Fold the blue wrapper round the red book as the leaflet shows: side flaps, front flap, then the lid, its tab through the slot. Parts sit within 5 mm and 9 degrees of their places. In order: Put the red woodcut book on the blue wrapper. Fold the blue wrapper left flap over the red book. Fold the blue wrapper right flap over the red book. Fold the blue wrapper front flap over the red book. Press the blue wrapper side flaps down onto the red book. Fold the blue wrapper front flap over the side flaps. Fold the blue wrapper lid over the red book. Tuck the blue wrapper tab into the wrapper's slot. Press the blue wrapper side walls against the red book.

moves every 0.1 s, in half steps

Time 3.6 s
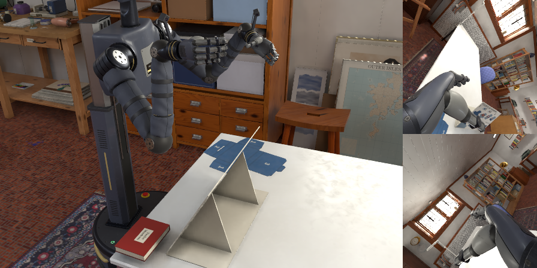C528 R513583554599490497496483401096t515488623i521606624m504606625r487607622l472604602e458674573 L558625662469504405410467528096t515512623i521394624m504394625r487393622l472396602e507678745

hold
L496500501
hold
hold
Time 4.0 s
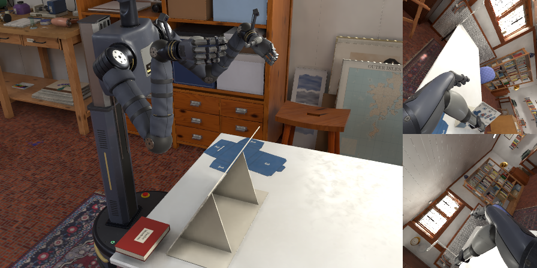C528 R513583554599489497496483401096t515488623i521606624m504606625r487607622l472604602e458674573 L558625662469504405410467528096t515512623i521394624m504394625r487393622l472396602e507678745

hold
Rt500497499i500504498m500502499
Rt499489495i500513494m500508496r500505498l500502499
Rt499482490i500518489m500513492r500509495l499507495
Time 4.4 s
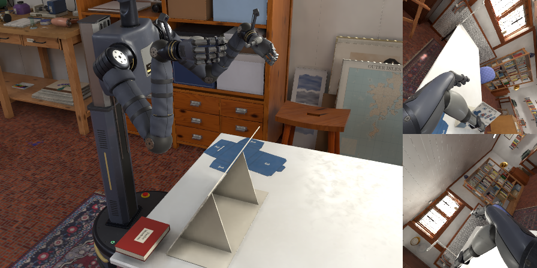C528 R513583554599489497496483401096t514481620i521612622m504611623r487609621l472605602e458674573 L558625662469504405410467528096t515512623i521394624m504394625r487393622l472396602e507678745

Rt502480485i500521484m500519486r500518488l498515488
Rt502486488m500513489r500519486l498516485
Rt500493492m500511491r500513489
Rr500507493
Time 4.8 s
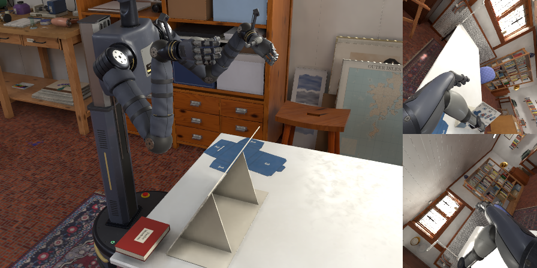C528 R513583554599489497496483401096t515464607i521629608m504628610r487629606l470620589e458674573 L558625662469504405410467528096t515512623i521394624m504394625r487393622l472396602e507678745

Rt499499499r500503497l500504496
Rl499504496
Rl499504495 Li499500500m500507500r500502500
Li497500500m500533494r500520501l501508504
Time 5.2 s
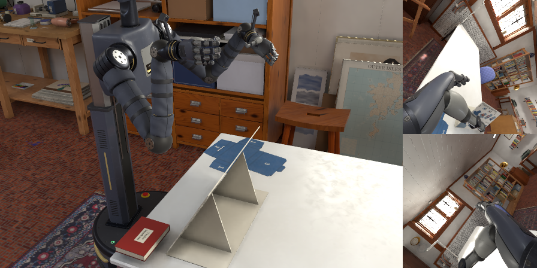C528 R513583554599489497496483401096t515464606i521629607m504630608r487631604l470623586e458674573 L558625662469504405410467528096t515512623i521394624m504395625r487394622l472396602e507678745

Li495500500m501555473r501551487l503537506
Li495500500m502551457r502562458l507561486
Lm502528461r502542447l506553460
Lm501508478r502515462l505527456
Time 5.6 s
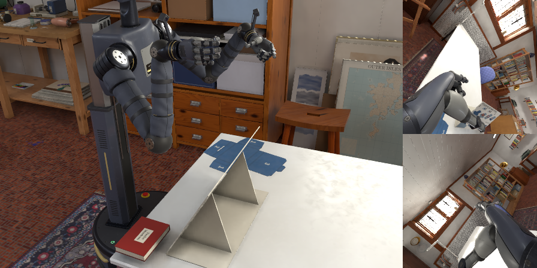C528 R513583554599489497496483401096t515464606i521629607m504630608r487631604l470623585e458674573 L558625662469504405410467528072t515512623i515395624m506456582r489460576l479461579e507678745

Lm500503492l501504474
Lm500500494l500500491
Lr500500498
Lr500500498l500500498
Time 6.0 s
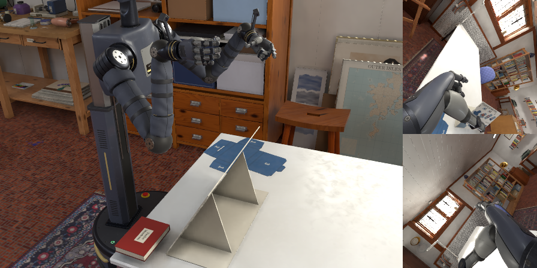C528 R513583554599489497496483401096t515464606i521629607m504630608r487631604l470623585e458674573 L558625662469504405410467528072t515512623i515395624m506456574r490460568l479461563e507678745

Lr500500498l500500498
R499504498 L500504500t500497501i500508502r500500498l500499497
R491512487497498505500 L496516501502504490500t500489502i500517500
R482524473495494512500 L490532501503510479500t500489501i500516497
R469536458490492519500 L489542499505514472500t500488500i500512491
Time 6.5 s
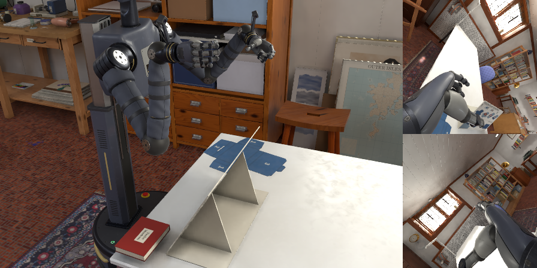C528 R511585552600494500499481402096t515464606i521629607m504630608r487631604l470623585e454675570 L557628662466507406409474531055t515503625i515411624m506456574r490460566l479461560e505680746

R460546447487490525500 L490546498507516471500t500491496
R455554441487488527500 L492548499507516471500t500491491i500502495
R454560440486486530500 L493548498505516469500t500495493
R454562440485486531500 L495550497507516468500t500497494
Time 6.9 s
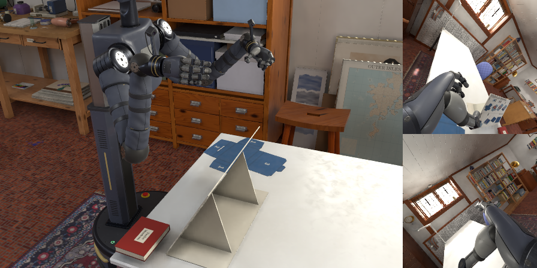C528 R502597540599515508512473405096t515464606i521629607m504630608r487631604l470623585e436678564 L555639662458520411409493541041t516492618i515416616m506456574r490460566l479461560e501682747

R452564441484486530500 L495550497507516468500t498499499
R453566443485486531500 L497550497507514471500t499499498
R455566444485486531500 L497550497507514471500
R454568447485486531500 L499548496507516468500t501500499
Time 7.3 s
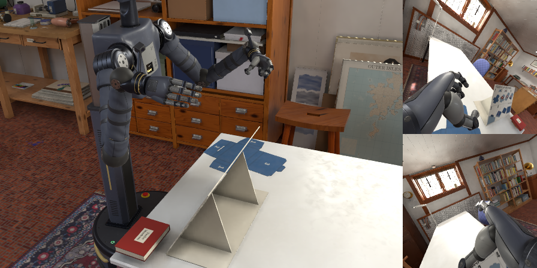C528 R493610529592536515527467410096t515464606i521629607m504630608r487631604l470623585e419679561 L554648661455533417414510550039t514490616i515416616m506456574r490460566l479461560e499684747

R453570448483488533500 L500548494507516468500
R454570450483488533500 L503550495505516469500
R456572451485486531500 L503550495507516471500
R457574453485486531500 L503550495508516469500
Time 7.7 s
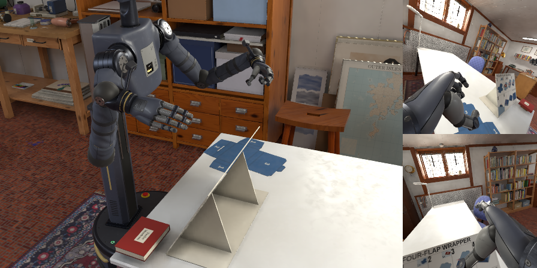C528 R480628516577561519547465419096t515464606i521629607m504630608r487631604l470623585e409678561 L554661660455549425427528563039t515490615i515416616m506456574r490460566l479461560e498685746

R458574454484486530500 L505548493507514468500
R458576457485486531500 L506548495505514469500
R458578460483488533500 L505548493505516469500
R457578463483488533500 L506548492507516468500
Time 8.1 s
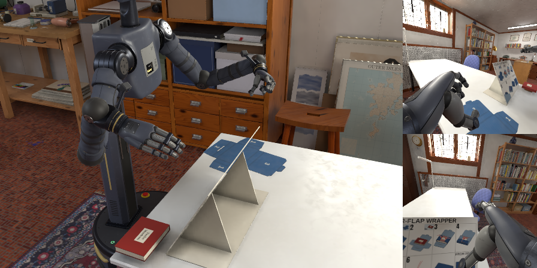C528 R470645507558579517563469429096t515464606i521629607m504630608r487631604l470623585e401676560 L555672659460562433443541572039t515490615i515416616m506456574r490460566l479461560e499685744

R459580464485486531500 L509548492507516468500
R459582467485486531500 L509548492508516469500
R461584470482488531500 L511548491508514469500
R461586473482488531500 L512548492505514469500
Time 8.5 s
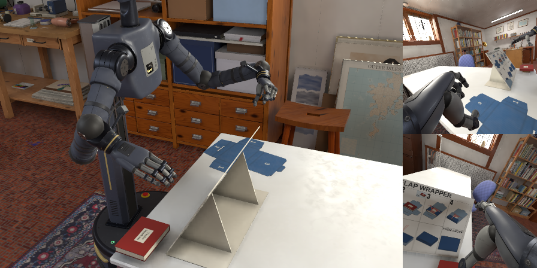C528 R460663499536592512576478439096t515464606i521629607m504630608r487631604l470623585e394675561 L558682658469574441463548580039t515490615i515416616m506456574r490460566l479461560e500685741

R464588476485486531500 L512548492505516469500
R465590480485486531500 L512548492507516468500
R466590482485486531500 L511548491507514468500
R468590488484488530500 L511548491507514471500
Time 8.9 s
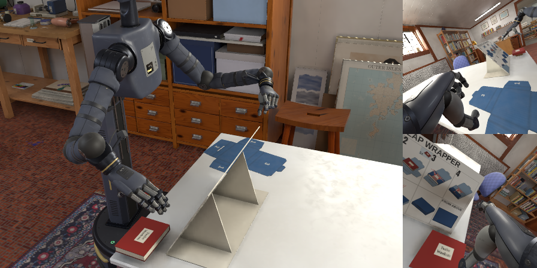C528 R452681494515599505585489448096t515464606i521629607m504630608r487631604l470623585e389674563 L560692656479582447482550585039t515490615i515416616m506456574r490460566l479461560e502684739

R472588492485488529500 L513548491507516471500
R478580495490492519500 L513548491507516471500
R483570496 L513548494505512472500
R489556499 L510542494503508482500
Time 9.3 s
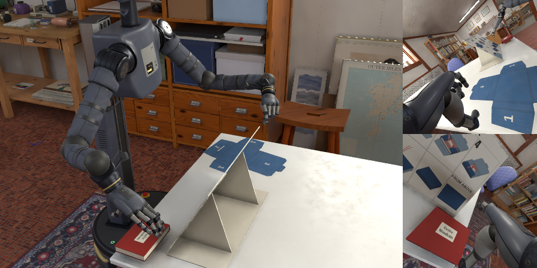C528 R446701492498600496589500455096t515464606i521629607m504630608r487631604l470623585e386677567 L564703654494588452505548588039t515490615i515416616m506456574r490460566l479461560e503683735

R493542501 L507536496
R497524500 L504522499
hold
hold
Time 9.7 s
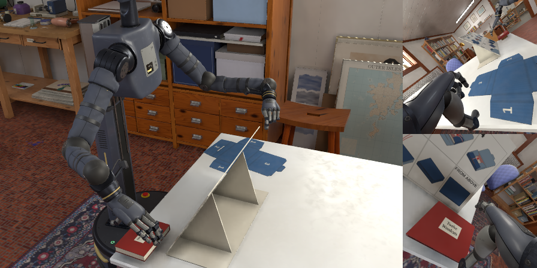C528 R445706492498600496589500455096t515464606i521629607m504630608r487631604l470623585e386678569 L565708654496588453508547588039t515490615i515416616m506456574r490460566l479461560e503683734

hold
hold
hold
L501504502
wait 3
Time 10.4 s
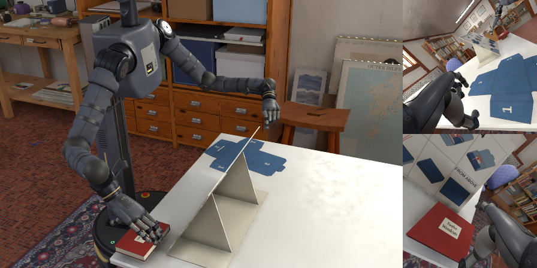C528 R445706492498600496589500455096t515464606i521629607m504630608r487631604l470623585e386678569 L565708654496588453508547588039t515490615i515416616m506456574r490460566l479461560e503683734

R501520502t500506506i500493507m500492507r500492507l502493508
R501538502t500512510i500488510m500488510r500488510l502489511
R500544500i500487510m500488510r500488510l502488511
R500542500t500509506i500486509m500487508r500488509l500488509
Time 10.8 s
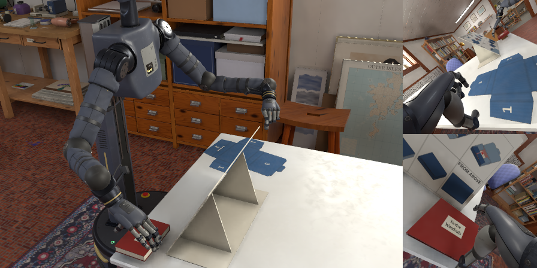C528 R445712492498600497589500455096t515473615i521619616m504620617r487620613l472612597e387680570 L565708654496588453508547588039t515490615i515416616m506456574r490460566l479461560e503683734

R501536502t500506503i500487508m500487508r500487508l500489508
R500528500t500504502i500487506m500487505r500487506l500488507
R500516500t500504502i500486504m500488503r500486503l500490505
Rt500497499i500489502m500489501r500488501l500492504
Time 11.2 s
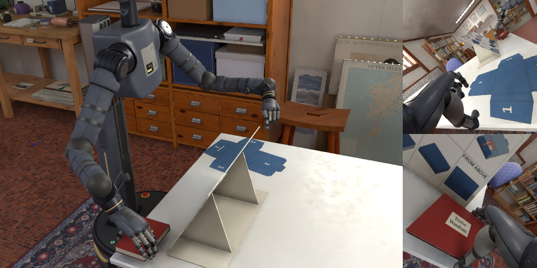C528 R445718492498600496589500455096t515479618i521603625m504604625r487604622l472597606e387682572 L565708654496588453508547588039t515490615i515416616m506456574r490460566l479461560e503683734

Rt500491495i500505499m500487501r500488500l500496502
Rt500505501i500497501m500499500r500495500l500501499
Rt500521506i500488502m500498500
Rt501535510i499477503m500496501r500497500
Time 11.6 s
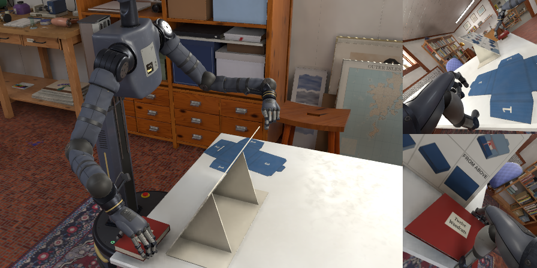C528 R445718493498600496589500455096t515476616i521599626m504598625r487596621l472594607e387682572 L565708654496588453508547588039t515490615i515416616m506456574r490460566l479461560e503683734

Rt501535509i500481502m500492500r500493501l500502499
Rt501532509m500491500l500501500
Rt501528508i500483502m500492500
R503504500t500528505i499482502l499500500
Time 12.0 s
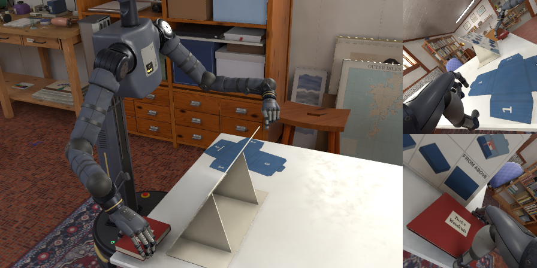C528 R445717493498600496589501455096t517482621i521599625m504598625r487597622l472595607e387681572 L565708654496588453508547588039t515490615i515416616m506456574r490460566l479461560e503683734

R508494509t498528504i499480502m500490500r501493501l500498501
R513480521t496528504i500478502
R523468539499502498500
R531462558t493526503i500476503m501488501r501492501
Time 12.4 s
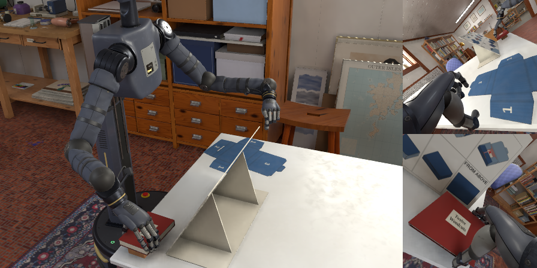C528 R448714497498600496589500455096t519484622i521601624m503600625r487599622l472595607e386682574 L565708654496588453508547588039t515490615i515416616m506456574r490460566l479461560e503683734

R540466571500502500500
R546470579502504499500t491525503
R547476583502504499500
R549480585
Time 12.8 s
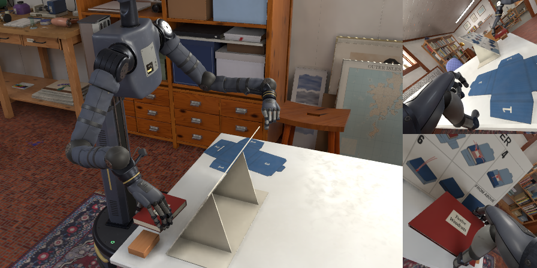C528 R458707514498600496588500453096t516484622i521602624m504601625r487599622l472595607e385686580 L565708654496588453508547588039t515490615i515416616m506456574r490460566l479461560e503683734

R549482585501504502500t492524503i500475503m501487500l501498501e517520523
R550482586
R552486585502504499500
R552488585502504499500t493523503
